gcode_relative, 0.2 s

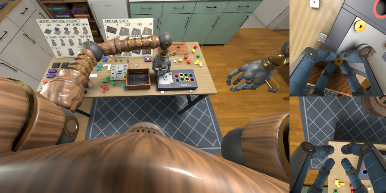R 448 -524 999, 0 0 -100, 55 84 0, 30, tips 0 -25 178, 25 0 179, 0 25 179, -24 0 178. L 601 -69 868, -3 -3 -100, -16 -99 4, 17, tips 0 20 177, 18 0 175, 0 -16 176, -19 0 176. Base. Camera 77 1 1524, 41 5 -91, 11 -99 0

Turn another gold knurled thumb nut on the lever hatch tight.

T1 G91 G1 X0.0 Y0.0 Z0.0 A0.0 B0.0 C0.0 S30.3
T2 G91 G1 X0.3 Y0.0 Z-0.8 A-0.4 B0.0 C-1.9 S1.6
T2 M100 (thumb) 0.0 2.0 0.8
T2 M100 (index) 0.3 0.9 0.9
T2 M100 (middle) 0.1 -0.9 0.3
T2 M100 (ring) -0.1 -0.1 0.2
